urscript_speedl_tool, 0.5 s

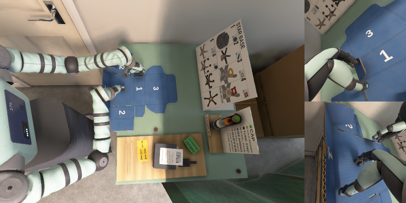R -147 912 298, -7 99 -8, 67 10 73, 70, tips 13 -2 105, 18 81 105, 3 80 104. L -39 873 410, -21 97 -6, -94 -22 -27, 49, tips 13 -8 104, 17 -69 106, 4 -70 106. Base. Camera 930, 6 96 27, 100 -7 0

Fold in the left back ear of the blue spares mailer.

speedl(in_tool([0.000, 0.000, 0.000, 0.00, 0.00, 0.00]), a=5) # right
rq_move(32) # right
set_thumb([0.000, 0.000, 0.000]) # right
set_index([0.000, 0.000, 0.000]) # right
set_middle([0.002, 0.001, 0.003]) # right
speedl(in_tool([0.045, -0.001, 0.064, 0.09, -0.05, 0.14]), a=5) # left
rq_move(98) # left
set_thumb([0.000, 0.000, 0.000]) # left
set_index([0.000, 0.000, 0.000]) # left
set_middle([0.000, 0.000, 0.000]) # left
set_base([0.000, 0.000, 0.000])
